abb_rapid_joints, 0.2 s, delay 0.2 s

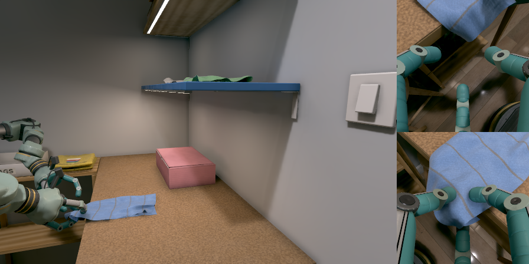R joints 93 41 -107 121 -157 44 -6, 551 -37 21, 58 58 -57, 41 -81 -41, 18, tips 0 -18 145, 15 9 145, -14 8 145. L joints 87 54 -103 132 -161 46 -11, 498 94 5, 58 -58 -57, -41 -81 42, 59, tips 0 38 147, 33 -19 146, -32 -19 146. Torso joints 176. Base. Camera 684 -796 385, 30 94 -17, 95 -30 1
T_ROB_R: MoveAbsJ [93.1,41.0,-106.8,120.7,-157.0,43.7,-6.4], vmax, fine, tool0;
T_ROB_R: g_MoveTo 18.2;
T_ROB_R: Set_thumb [0.0,-17.8,145.3];
T_ROB_R: Set_index [14.8,8.6,144.7];
T_ROB_R: Set_middle [-14.3,8.1,144.9];
T_ROB_L: MoveAbsJ [86.5,53.7,-103.3,131.6,-160.9,45.8,-11.4], vmax, fine, tool0;
T_ROB_L: g_MoveTo 59.5;
T_ROB_L: Set_thumb [0.0,37.9,146.9];
T_ROB_L: Set_index [32.7,-19.0,146.3];
T_ROB_L: Set_middle [-32.5,-18.8,146.3];
Set_torso [175.6];
Set_base [0.0,0.0,0.0];

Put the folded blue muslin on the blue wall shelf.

T_ROB_R: MoveAbsJ [92.9,41.4,-106.7,121.4,-157.5,44.1,-6.3], vmax, fine, tool0;
T_ROB_R: g_MoveTo 0.0;
T_ROB_R: Set_thumb [0.0,-5.9,139.9];
T_ROB_R: Set_index [0.4,0.1,137.0];
T_ROB_R: Set_middle [0.7,-0.1,136.7];
T_ROB_L: g_MoveTo 59.3;
T_ROB_L: Set_thumb [0.0,37.1,146.8];
T_ROB_L: Set_index [32.9,-19.1,146.3];
T_ROB_L: Set_middle [-32.6,-19.0,146.3];
